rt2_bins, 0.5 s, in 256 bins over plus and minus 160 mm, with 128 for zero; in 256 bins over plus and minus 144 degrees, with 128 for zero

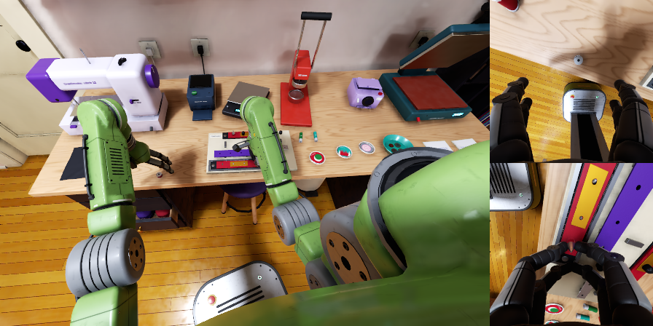R 482 -243 37, 0 -11 -99, 100 1 0, 7, tips 18 -11 146, 18 12 146, -18 5 143, -18 -5 143. L 534 146 95, 0 0 -100, 0 -100 0, 126, tips 18 74 147, 18 -74 147, -18 -74 147, -18 74 147. Camera 98 -27 677, 51 -21 -84, -37 -93 0

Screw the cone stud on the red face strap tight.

0 117 134 128 128 128 78 255 128 128 128 128 128 128 128 128 128 128 128 128 128 128 128 128 128 128 0 128 128 128 128 128 128 128 128 128 128 128 128
